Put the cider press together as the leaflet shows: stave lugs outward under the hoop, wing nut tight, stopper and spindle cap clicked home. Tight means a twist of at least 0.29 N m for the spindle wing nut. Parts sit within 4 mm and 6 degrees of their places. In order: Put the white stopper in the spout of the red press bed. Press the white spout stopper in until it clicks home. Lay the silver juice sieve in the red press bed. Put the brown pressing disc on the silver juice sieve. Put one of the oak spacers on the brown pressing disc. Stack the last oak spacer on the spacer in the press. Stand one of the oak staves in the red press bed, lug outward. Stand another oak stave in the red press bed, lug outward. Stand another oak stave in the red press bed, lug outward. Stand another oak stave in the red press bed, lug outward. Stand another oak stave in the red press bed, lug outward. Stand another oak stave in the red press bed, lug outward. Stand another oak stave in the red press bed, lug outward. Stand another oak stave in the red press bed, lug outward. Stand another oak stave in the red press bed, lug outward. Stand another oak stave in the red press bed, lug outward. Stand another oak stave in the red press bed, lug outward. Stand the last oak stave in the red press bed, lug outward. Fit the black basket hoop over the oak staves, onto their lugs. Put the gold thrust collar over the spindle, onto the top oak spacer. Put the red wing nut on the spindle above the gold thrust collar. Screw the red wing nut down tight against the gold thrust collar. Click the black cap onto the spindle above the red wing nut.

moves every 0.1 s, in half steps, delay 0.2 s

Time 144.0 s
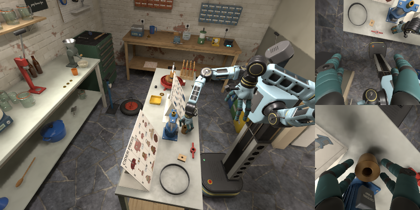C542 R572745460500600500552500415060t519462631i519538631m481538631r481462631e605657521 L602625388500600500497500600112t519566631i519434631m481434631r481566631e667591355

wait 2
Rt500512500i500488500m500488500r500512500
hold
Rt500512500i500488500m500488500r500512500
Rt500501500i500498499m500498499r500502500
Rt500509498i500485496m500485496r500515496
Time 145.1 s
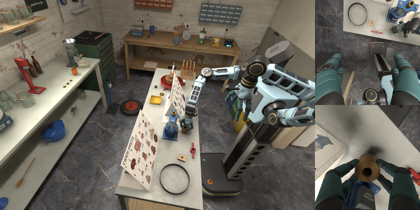C542 R572745460500600500552500415034t519476630i519526631m481526631r481474631e605657521 L601625388500600500497500600112t519566631i519434631m481434631r481566631e667591355

R501460502
R500432504
R501412511
R495394530
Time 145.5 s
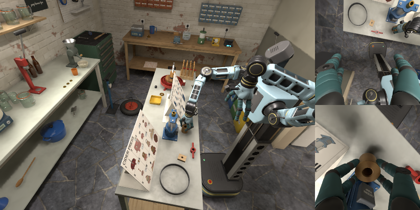C542 R571740460500600500552500415034t519476629i519526631m481526631r481475630e605654522 L601625388500600500497500600112t519566631i519434631m481434631r481566631e667591355

R487376554
R478366578
R475362593
R471362599
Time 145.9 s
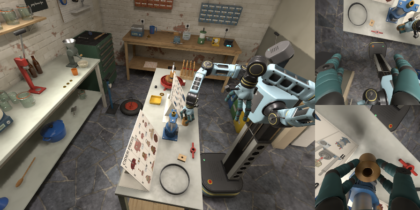C542 R570722466499600500552500415034t519476629i519526631m481526631r481475630e606647529 L601625388500600500497500600112t519566631i519434631m481434631r481566631e667591355

R470364602
R471364604
R471364604
R470366602e530454534
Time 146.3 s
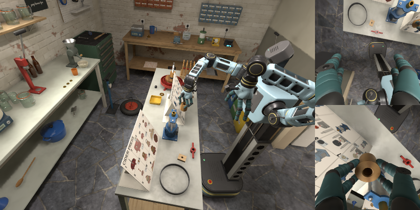C542 R564695485500600499552500415034t519476629i519526631m481526631r481475630e612634545 L601625389500600500497500600112t519566631i519434631m481434631r481566631e667591355

R471370599502502499500e528454524
R476384586
R482410567
R489442546
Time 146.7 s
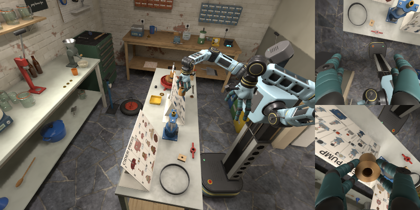C542 R559675501500600499552500415034t519476629i519526631m481526631r481475630e617628550 L601625389500600500497500600112t519566631i519434631m481434631r481566631e667591355

R496470524
hold
R503496501500500500500
Rt499528488
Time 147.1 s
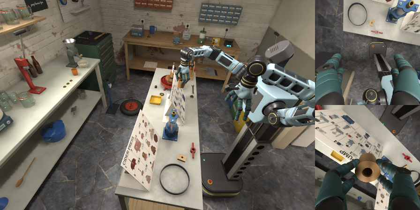C542 R557665508500600500552500414034t519476629i519526631m481526631r481475630e619624551 L601625389500600500497500600112t519566631i519434631m481434631r481566631e667591355

hold
B500498500
B500493500
B499486500
B498478500
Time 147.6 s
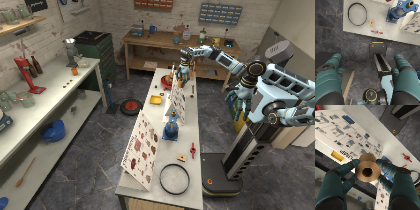C542 R557665508500600500552500414034t519476630i519526631m481526631r481475630e619624552 L601625389500600500497500600112t519566631i519434631m481434631r481566631e667591355

B498471501
B498464501
B498458501
B497452501
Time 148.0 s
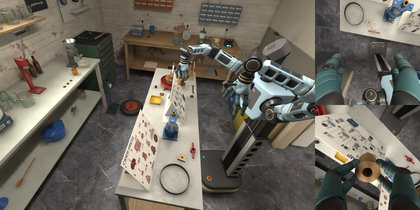C542 R557665518500600500552500415034t519476630i519526631m481526631r481475630e619624560 L602625399500600500497500600112t519566631i519434631m481434631r481566631e668591364

R501498502 B497447501
B497443501
B496440501
B496437501
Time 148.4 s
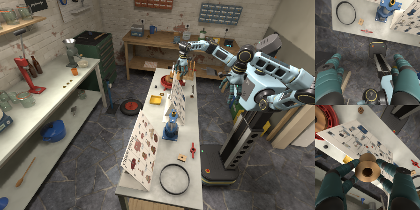C542 R557665539500600500552500415034t519476630i519526631m481526631r481475630e619624580 L603625420500600500497500600112t519566631i519434631m481434631r481566631e669591384

B496435501
B496434501
B496434501
B496434501
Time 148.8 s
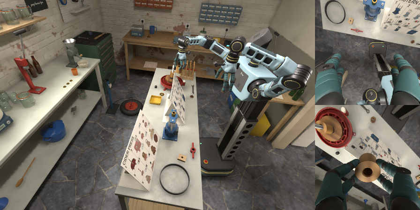C542 R558665566500600500552500415034t519476630i519526631m481526631r481475630e620624606 L604625447500600500497500600112t519566631i519434631m481434631r481566631e670591411

B496436501
B497439501
B497443501
B497447501
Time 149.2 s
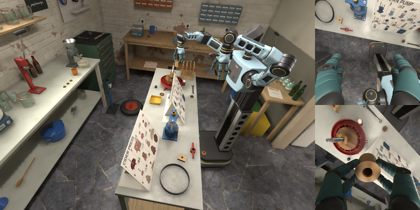C542 R559665598500600499553499415034t519476630i519526631m481526631r481475630e620624641 L605624479500600500496500600112t519566631i519434631m481434631r481566631e671591445

B497452501
B497458501
B498464500
B498471500
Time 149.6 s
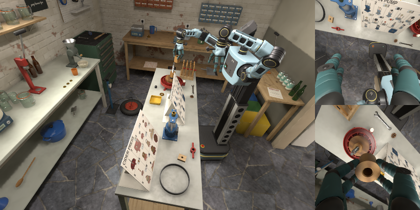C542 R559665618500600499553499415034t519476630i519526631m481526631r481475630e621624661 L605624500500600500496500600112t519566631i519434631m481434631r481566631e672591466

B499478501
B499485501
B500493500
hold
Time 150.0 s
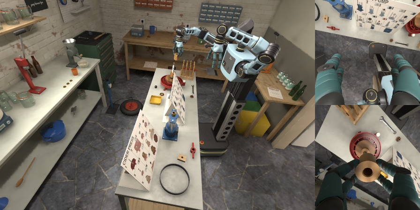C542 R559665628500600499553499415034t519476630i519526631m481526631r481475630e621624670 L606624509500600500496500600112t519566631i519434631m481434631r481566631e672591475

hold
hold
hold
hold
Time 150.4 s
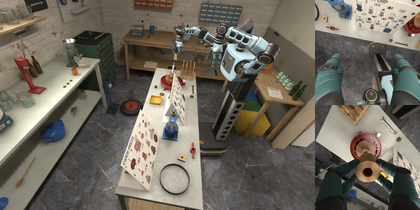C542 R559665628500600500553500415034t519476630i519526631m481526631r481475630e621624672 L606625509500600500496500600112t519566631i519434631m481434631r481566631e672591477

hold
hold
hold
R492514502
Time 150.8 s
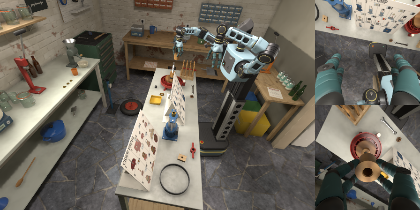C542 R559665628500600500553500415034t519476630i519526631m481526631r481475630e621624672 L606625509500600500496500600112t519566631i519434631m481434631r481566631e672591477

R481530507
R473540513499502503500t499527489i501455474m501455474r501544474
R473540513
R482526509
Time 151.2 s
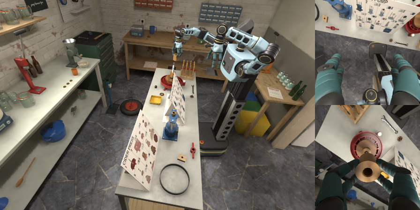C542 R557668628500600500553499415034t519476630i519526631m481526631r481475630e620625671 L606625509500600500496500600112t519566631i519434631m481434631r481566631e672591477

hold
hold
R504498500
hold
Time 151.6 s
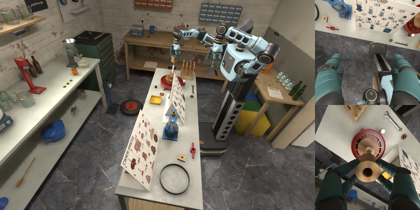C542 R553673630499600499552500415034t519476630i519526631m481526631r481475630e619627671 L606625509500600500496500600112t519566631i519434631m481434631r481566631e672591477

hold
hold
R504500498
R506502495
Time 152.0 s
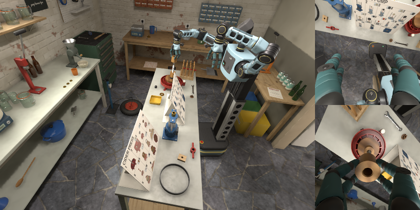C542 R554673630499600499552500415034t519476630i519526631m481526631r481475630e619628671 L606625509500600500496500600112t519566631i519434631m481434631r481566631e672591477

R507504492i501455474m501455474r501544474
R508504489i501455474m501455474r501544474
R507506492i501455474m501455474r501544474
R505508496i501455474m501455474r501544474
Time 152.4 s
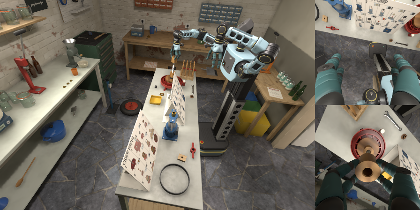C542 R554673629499600499552500415034t519476630i519526631m481526631r481475630e619628671 L606625509500600500496500600112t519566631i519434631m481434631r481566631e672591477

R504510498i501455474m501455474r501544474
R502512499i501455474m501455474r501544474
R503512501i501455474m501455474r501544474
R503512501i501455474m501455474r501544474
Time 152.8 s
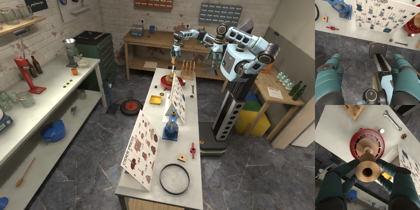C542 R554675628499600499552500415034t519476630i519526631m481526631r481475630e619628671 L606625509500600500496500600112t519566631i519434631m481434631r481566631e672591477

R504512500i501455474m501455474r501544474
R504512500i501455474m501455474r501544474
R504512500i501455474m501455474r501544474
R502510499i501455474m501455474r501544474
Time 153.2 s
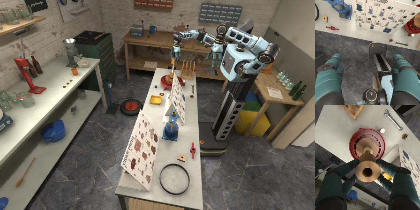C542 R555678628499600499552500415034t519476630i519526631m481526631r481475630e619629671 L606625509500600500496500600112t519566631i519434631m481434631r481566631e672591477

R502510499i501455474m501455474r501544474
R502512499i501455474m501455474r501544474
R503512501i501455474m501455474r501544474
R503512501i501455474m501455474r501544474
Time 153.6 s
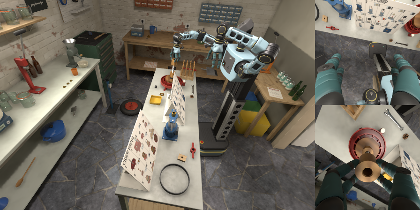C542 R554680628499600499552500415034t519476630i519526631m481526631r481475630e618630672 L606625509500600500496500600112t519566631i519434631m481434631r481566631e672591477

R504510500i501455474m501455474r501544474
Ri501455474m501455474r501544474
Ri501455474m501455474r501544474
Ri501455474m501455474r501544474
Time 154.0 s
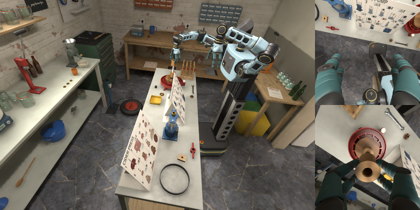C542 R554682628499600499552500415034t519476630i519526631m481526631r481475630e618631672 L606625509500600500496500600112t519566631i519434631m481434631r481566631e672591477

Ri501455474m501455474r501544474
Ri501455474m501455474r501544474
Ri501455474m501455474r501544474
Ri501455474m501455474r501544474
R504498498i501455474m501455474r501544474
Ri501455474m501455474r501544474
Ri501455474m501455474r501544474
Ri501455474m501456474r501544474
Ri501455474m501456474r501544474
Ri501455474m501456474r501544474
R504500498i501455474m501456474r501544474
R504516498i501455474m501456474r501544474
R504536498i501455474m501456474r501544474
R504558500i501455474m501456474r501544474
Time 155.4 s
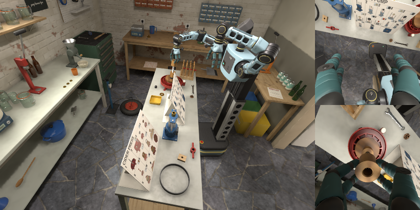C542 R554683628499600499552500415034t519476630i519526631m481526631r481475630e618631672 L606625509500600500496500600112t519566631i519434631m481434631r481566631e672591477

R504570500i501455474m501456474r501544474
R504572500i501455474m501456474r501544473
R506564499i501456474m501456474r501544473
R506548499i501455474m501456474r501544473
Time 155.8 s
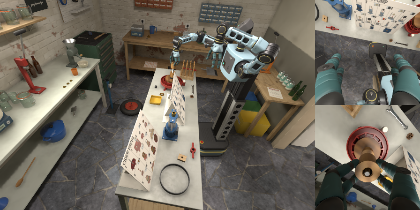C542 R554693628499600500552500415034t519476630i519526631m481526631r481475630e618636672 L606625509500600500496500600112t519566631i519434631m481434631r481566631e672591477

R505534497i501456474m501456474r501544473
R505520497i501456474m501456474r501544473
Ri501456474m501456474r501544473
Ri501456474m501456474r501544473
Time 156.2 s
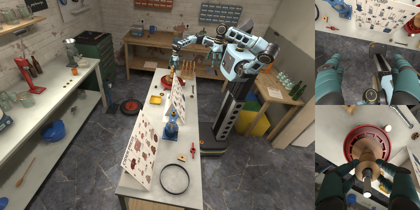C542 R554701628499600499552500415034t519476630i519526630m481525631r481474630e618639673 L606625509500600500496500600112t519566631i519434631m481434631r481566631e672591477

Ri501456474m501456474r501544473
Ri501456474m501456474r501544473
R504498498i501456474m501456474r501544473
Ri501456474m501456474r501544473
Ri501456474m501456474r501544473
Ri501456474m501456474r501544473
Ri501456474m501456474r501544473
Ri501456474m501456474r501544473
Ri501456474m501456474r501544473
Ri501456474m501456474r501544473
Rt499526490i501457476m501457476r501543475
Rt500513496i501477492m501477492r501523492
Rt500499500i500501500m500501500r500499500
Rt500498500i500502500m500502500r500498500
Rt500497500i500504500m500504500r500497500
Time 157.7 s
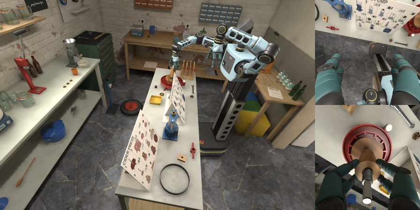C542 R554702628499600499552500415035t519475630i519526631m481526631r481474631e617639673 L606625509500600500496500600112t519566631i519434631m481434631r481566631e672591477

R503498501t500490500i500511500m500511500r500491500
Rt500488501i500511500m500511500r500489500
Rt500491501i500508500m500508500r500491500
Rt500497500i500503500r500496500
